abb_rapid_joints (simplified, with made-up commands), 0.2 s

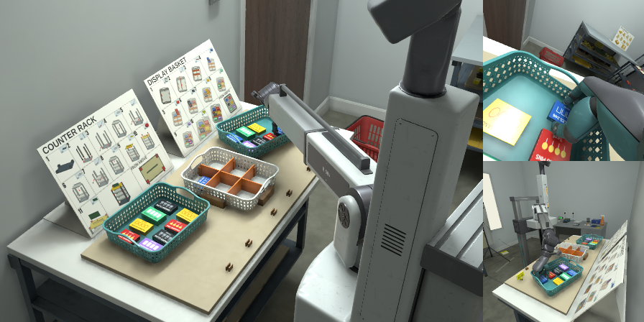R joints 35 80 323 -33 -62 78, 727 -560 32, 14 1 -99, -15 -99 -3, 14, tips 15 22 122, 15 70 123, 7 32 71, -8 28 65, -17 31 57. Torso joints 704. Base. Camera -341 934 1139, 53 -63 -56, -76 -65 1
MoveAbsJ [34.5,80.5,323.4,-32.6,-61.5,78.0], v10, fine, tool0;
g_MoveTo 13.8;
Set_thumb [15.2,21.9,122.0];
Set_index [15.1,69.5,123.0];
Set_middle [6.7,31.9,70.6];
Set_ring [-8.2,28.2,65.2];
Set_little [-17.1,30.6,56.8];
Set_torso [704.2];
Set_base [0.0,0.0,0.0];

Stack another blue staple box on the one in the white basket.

MoveAbsJ [34.5,81.3,321.5,-32.4,-62.2,77.5], v60, fine, tool0;
g_MoveTo 0.4;
Set_thumb [16.4,38.7,117.4];
Set_index [17.6,52.9,120.1];
Set_middle [6.6,32.0,69.7];
Set_ring [-8.3,28.2,63.4];
Set_little [-16.6,30.8,57.8];
